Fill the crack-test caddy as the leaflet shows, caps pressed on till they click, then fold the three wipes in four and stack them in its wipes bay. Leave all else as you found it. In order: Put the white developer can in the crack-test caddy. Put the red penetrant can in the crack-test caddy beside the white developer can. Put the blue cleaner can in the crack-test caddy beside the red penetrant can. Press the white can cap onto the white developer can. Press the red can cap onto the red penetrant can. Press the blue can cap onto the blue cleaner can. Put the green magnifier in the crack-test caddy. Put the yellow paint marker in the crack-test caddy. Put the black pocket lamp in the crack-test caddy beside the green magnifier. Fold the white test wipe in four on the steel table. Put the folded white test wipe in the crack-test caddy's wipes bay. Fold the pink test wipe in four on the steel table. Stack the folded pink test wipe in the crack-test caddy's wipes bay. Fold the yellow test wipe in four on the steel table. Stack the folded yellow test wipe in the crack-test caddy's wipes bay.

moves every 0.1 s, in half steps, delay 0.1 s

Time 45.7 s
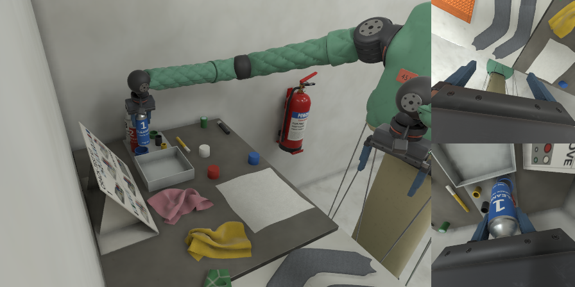C533 R419667539489597523411501454051e533619596 L603619396500600500435500576110e687582304

R500530500
R502520500e493506475
R504510499
hold
hold
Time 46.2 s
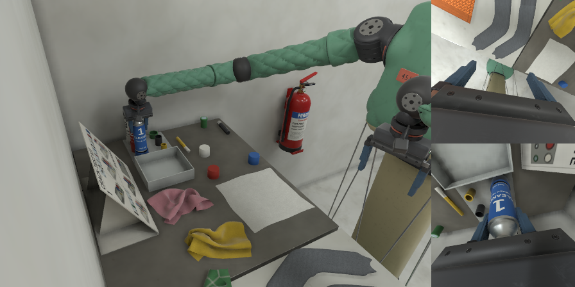C533 R418674540488597523411500454051e533620595 L603619396500600500435500576110e687582304

hold
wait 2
R504498499
R504502499
R504506499
R504506499
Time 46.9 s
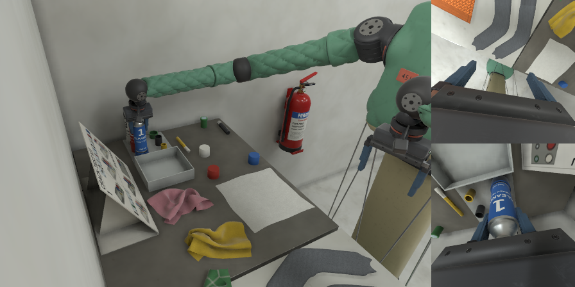C533 R418675540488597523411500454051e533621595 L603619396500600500435500576110e687582304

R504506499
R502504500
hold
hold
hold
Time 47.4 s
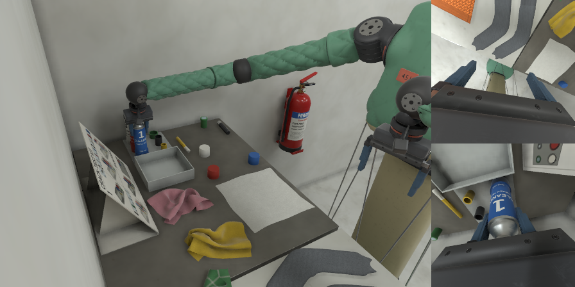C533 R418677540488597523411500454051e533621594 L603619396500600500435500576110e687582304

R504494499
hold
R504500499
R504504499
R504512499
R504516499
R504518499
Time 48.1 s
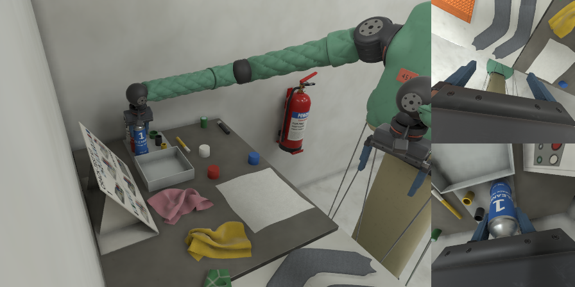C533 R418680540488597523411500454051e534623594 L603619396500600500435500576110e687582304

R504518499
R504518499
R504518499
R504512499
R502506500
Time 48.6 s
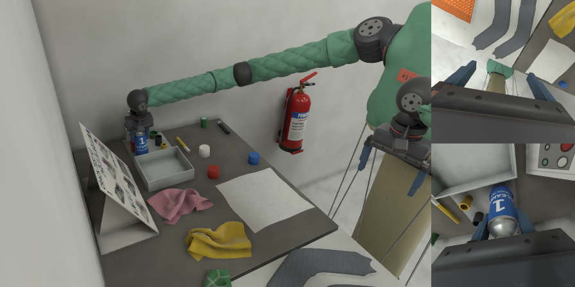C533 R418686539488597523411500454051e534625593 L603619396500600500435500576110e687582304

R502506500
hold
hold
R502500502
R502496502
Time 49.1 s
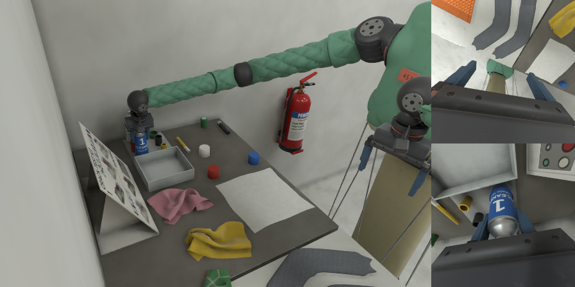C533 R419686539488597523411500454051e534625592 L603619396500600500435500576110e686582304

hold
R504498499500500500519
R504498499
hold
hold
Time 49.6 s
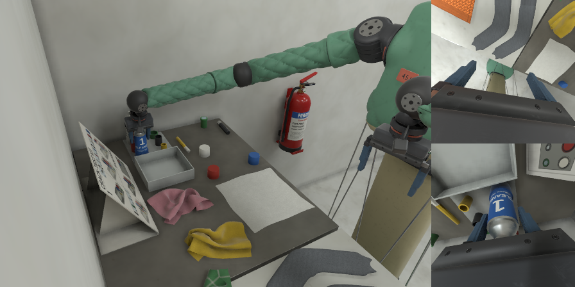C533 R418687539489597523411500454070e534625592 L603619396500600500435500576110e687582304

hold
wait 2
R504472501
R504448501
R502418500e485472495
R506400499e483468495
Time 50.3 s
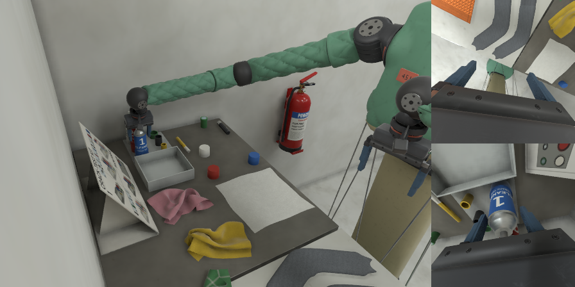C533 R418680540488597523411500454070e534622594 L603619396500600500435500576110e687582304

R517396503e489468504
R534406508
R566446515
R592482523
R607510524
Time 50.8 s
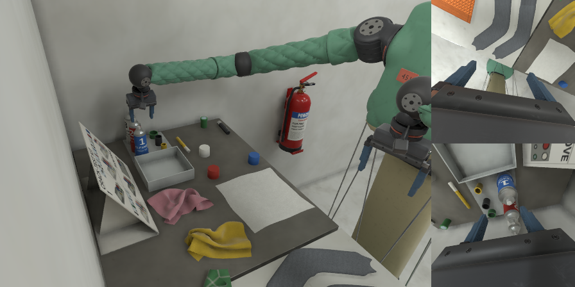C533 R428660542488597523411500454070e538616608 L603619396500600500435500576110e686582304

R609518523e544496569
R606528520e541492563
R601536517500500500503
R600546513
R598550513
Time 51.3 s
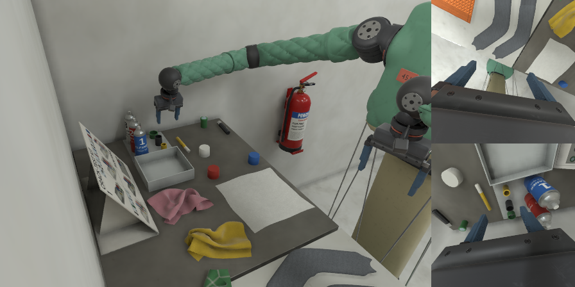C533 R454667547487596523412499453073e551612627 L603619396500600500435500576110e687582304

R596552512
R598554513
R596552512
R592554512500502498503
R578560511
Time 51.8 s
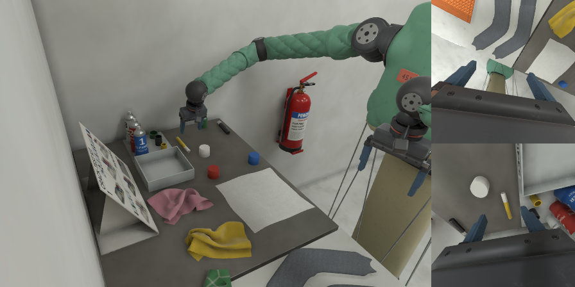C533 R479681550487596523412499453073e561607639 L603619396500600500435500576110e687582304

R561566508e511508506
R537566503
R516560501
R508560500
R504560499
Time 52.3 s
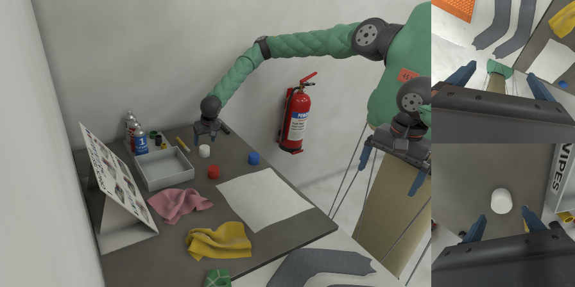C533 R489699552488597523411500454076e563610640 L603619396500600500435500576110e686582304

R504548499
R504534499
R504514499
hold
hold
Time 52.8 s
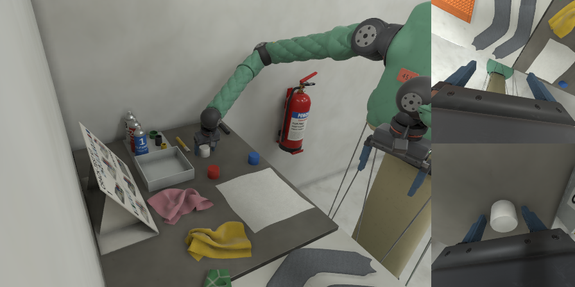C533 R490709552488597523411500454076e564615638 L603619396500600500435500576110e687582304

hold
hold
R500496500500500500460
R502496500500500500460
R502496500500500500460
R502496502500500502460
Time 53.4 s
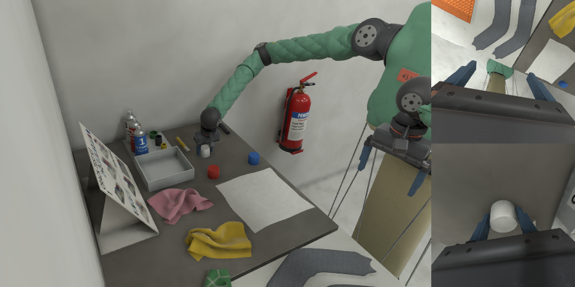C533 R490709552489597523411500454047e564615638 L603619396500600500435500576110e686582304

R502496502500500502490
R504496499500500500490
R504496497500500500490
R502496500500500500490
hold
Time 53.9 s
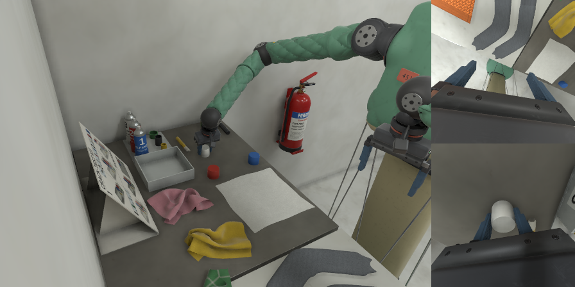C533 R490709552488597523411500454044e564615638 L603619396500600500435500576110e687582304

hold
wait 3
R502474500
R502450500
R498422500
R493408504
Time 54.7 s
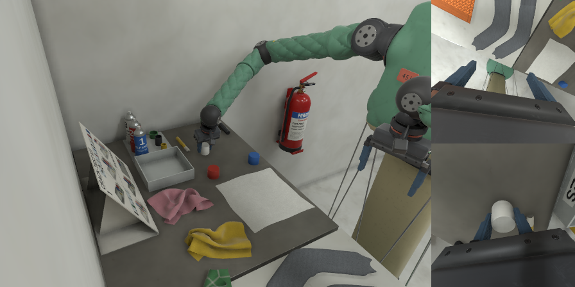C533 R489702552488597523411500454044e563610640 L603619396500600500435500576110e687582304

R469404510
R448414516
R429432522
R420442526e477506478
R416448529e475508474
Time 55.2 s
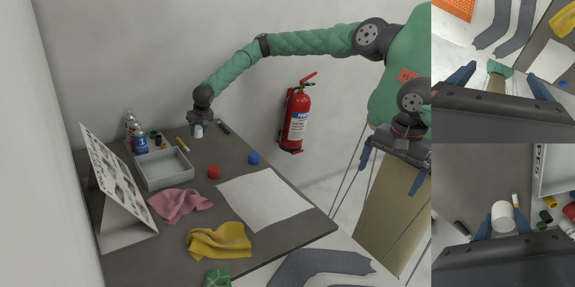C533 R477682556489597523411500454044e561604640 L603619396500600500435500576110e686582304

R414446529
R416446527
R418446526
R416446527
R414448527
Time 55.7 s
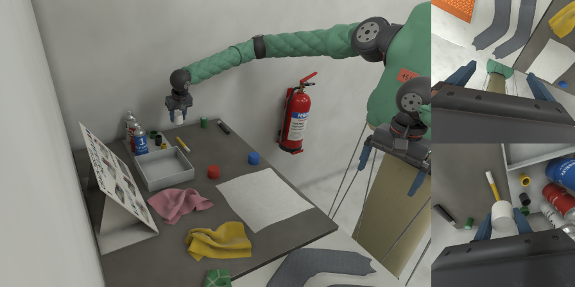C533 R454669563489597523411501454044e554606634 L603619396500600500435500576110e687582304

R413454523
R411458522
R408466518
R403474517
R403484513
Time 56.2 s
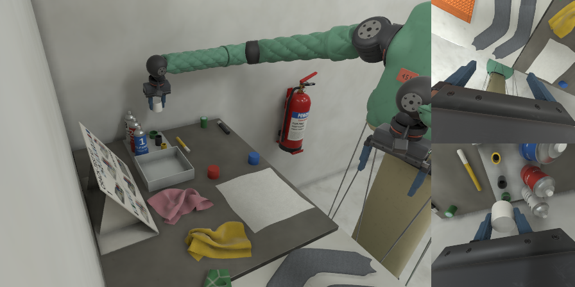C533 R429659569489597522411501454044e544610619 L603619396500600500435500576110e687582304

R404490509e438508402
R402496507e434500391
R407502506e437494388
R437518502
R472530502
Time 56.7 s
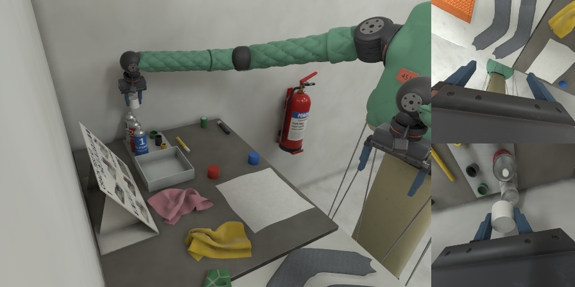C533 R403659572489597522411501454044e530609598 L603619396500600500435500576110e687582304

R494538501
R502538502
R504534501
R504524499
R503510495500500500490
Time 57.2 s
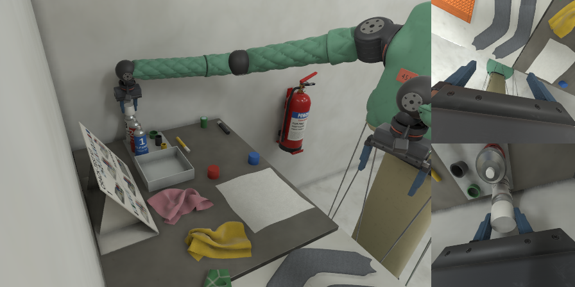C533 R401669572488597523411500454046e530613595 L603619396500600500435500576110e687582304

R504500497500500500490
R504494499500500500490
R504494501
hold
hold
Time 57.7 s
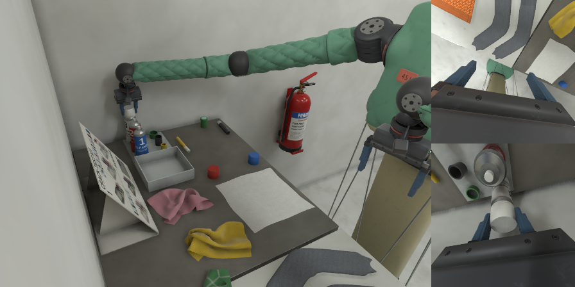C533 R401670572489597523411501454049e530613595 L603619396500600500435500576110e687582304

hold
R504502499
R504506499
R504510499
R504508499
